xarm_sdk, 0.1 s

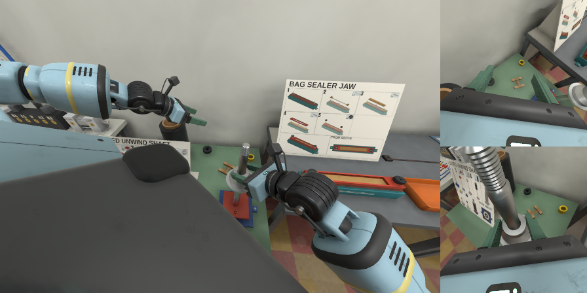R 386 207 280, 9 83 -54, 99 -10 1, 49. L 425 470 337, 79 -17 -59, -22 -97 -2, 81. Base. Head 46 45. Camera 148 59 660, 49 51 -71, 72 -69 0
right.set_servo_cartesian([385.6, 207.0, 280.1, 179.3, -57.1, 84.7])
right.set_gripper_position(379)
left.set_servo_cartesian([425.0, 470.4, 336.6, -177.8, -53.8, -14.7])
left.set_gripper_position(624)
base.move(0.0, 0.0, 0.0)
head.move(46.0, 44.9)

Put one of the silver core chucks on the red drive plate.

right.set_servo_cartesian([387.7, 206.4, 225.5, 179.1, -57.1, 84.6])
right.set_gripper_position(276)
left.set_servo_cartesian([425.3, 470.4, 336.5, -177.8, -53.7, -14.7])
base.move(0.1, -0.2, 0.0)
